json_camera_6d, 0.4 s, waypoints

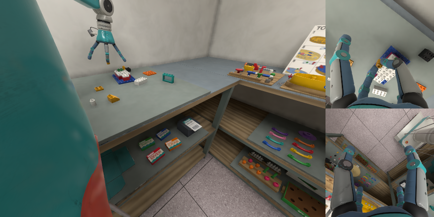R 520 54 -127, 0 83 56, -61 -44 65, 126, tips 0 -73 123, 72 0 123, 0 72 123, -72 0 123. L -291 -258 572, -15 85 51, -42 -52 74, 11, tips 0 11 123, 79 0 120, 0 -14 123, -86 0 117. Base. Head 52 34. Camera 223, 0 -82 -57
{"right": {"position": [0.520, 0.054, -0.127], "rotation": [-0.789, 0.347, -0.507, -0.614, -0.445, 0.652], "gripper": 0.126, "thumb": [0.000, -0.073, 0.123], "index": [0.072, 0.000, 0.123], "middle": [0.000, 0.072, 0.123], "ring": [-0.072, 0.000, 0.123]}, "left": {"position": [-0.291, -0.258, 0.572], "rotation": [-0.895, 0.097, -0.436, -0.419, -0.519, 0.745], "gripper": 0.011, "thumb": [0.000, 0.011, 0.123], "index": [0.079, 0.000, 0.120], "middle": [0.000, -0.014, 0.123], "ring": [-0.086, 0.000, 0.117]}, "base": [0.000, 0.000, 0.000], "head": [0.901, 0.602]}

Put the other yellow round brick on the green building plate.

{"right": {"position": [0.521, 0.054, -0.127], "rotation": [-0.789, 0.345, -0.508, -0.614, -0.445, 0.652], "gripper": 0.126, "thumb": [0.000, -0.073, 0.123], "index": [0.072, 0.000, 0.123], "middle": [0.000, 0.072, 0.123], "ring": [-0.072, 0.000, 0.123]}, "left": {"position": [-0.278, -0.263, 0.608], "rotation": [-0.832, 0.158, -0.531, -0.533, -0.490, 0.690], "gripper": 0.000, "thumb": [0.000, 0.005, 0.120], "index": [0.079, 0.000, 0.120], "middle": [0.000, -0.006, 0.119], "ring": [-0.086, 0.000, 0.117]}, "base": [0.000, 0.000, 0.000], "head": [0.899, 0.602]}
